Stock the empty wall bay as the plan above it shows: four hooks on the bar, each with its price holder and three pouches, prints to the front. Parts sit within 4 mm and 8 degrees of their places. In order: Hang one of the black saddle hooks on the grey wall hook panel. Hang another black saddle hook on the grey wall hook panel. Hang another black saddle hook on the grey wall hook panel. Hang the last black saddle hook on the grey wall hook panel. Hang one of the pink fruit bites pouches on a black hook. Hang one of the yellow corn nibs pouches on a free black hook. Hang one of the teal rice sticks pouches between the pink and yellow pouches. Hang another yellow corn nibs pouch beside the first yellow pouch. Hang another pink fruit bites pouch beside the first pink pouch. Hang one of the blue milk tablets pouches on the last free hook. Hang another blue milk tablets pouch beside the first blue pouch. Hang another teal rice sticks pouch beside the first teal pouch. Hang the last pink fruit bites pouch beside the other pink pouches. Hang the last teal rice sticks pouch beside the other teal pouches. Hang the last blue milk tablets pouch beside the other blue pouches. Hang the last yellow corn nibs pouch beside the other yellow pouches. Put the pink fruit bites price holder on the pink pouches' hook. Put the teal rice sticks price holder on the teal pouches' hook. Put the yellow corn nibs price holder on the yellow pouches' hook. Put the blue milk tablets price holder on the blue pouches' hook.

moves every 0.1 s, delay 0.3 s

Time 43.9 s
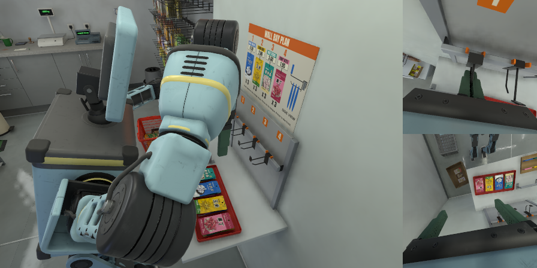C536 R508580351501600500470500595110e485564287 L534656489550585517531500405003e441624515

L501511500
L500511500
L500509500
L500506500
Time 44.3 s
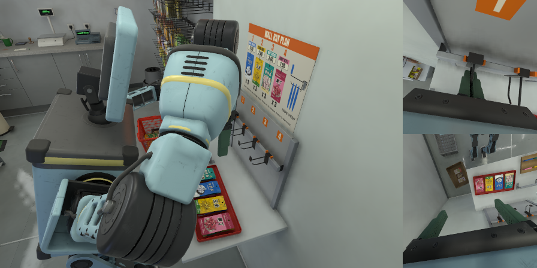C536 R508580351501600500470500595110e485564287 L539660491550585517531501405003e443625514

L500504500
hold
hold
L500501500500500500521
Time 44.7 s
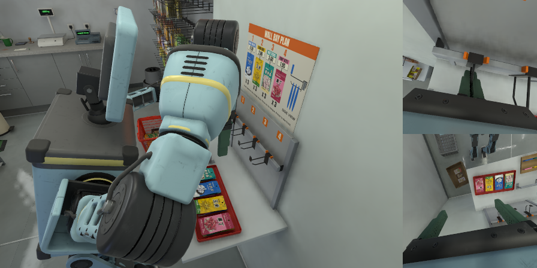C536 R508580351501600500470500595110e485564287 L539663490550585517531501405003e443627514

hold
hold
hold
L499500500
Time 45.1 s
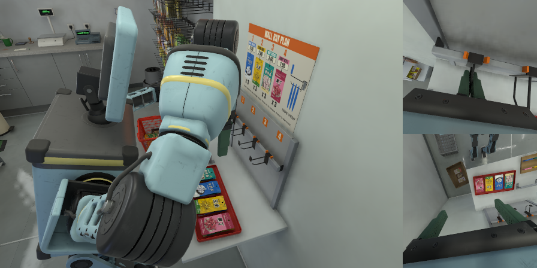C536 R508580351501600500470500595110e485564287 L539664490551585517531501405012e443627514

L494499498
L487498496
L478497494
L471496491
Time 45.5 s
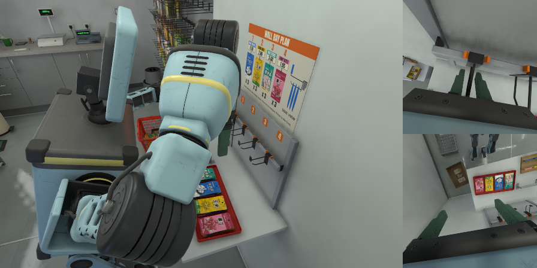C536 R508580351501600500470500595110e485564287 L539664490551585517531501405024e443628514

L468495490
L469496490500500501500
L475497492
L483498494e491495505
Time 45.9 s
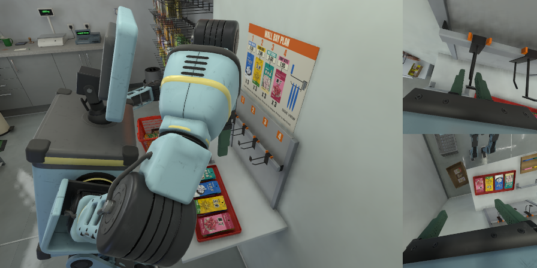C536 R508580351501600500470500595110e485564287 L529662487551584517531501405024e437627517

L492499497
hold
hold
hold
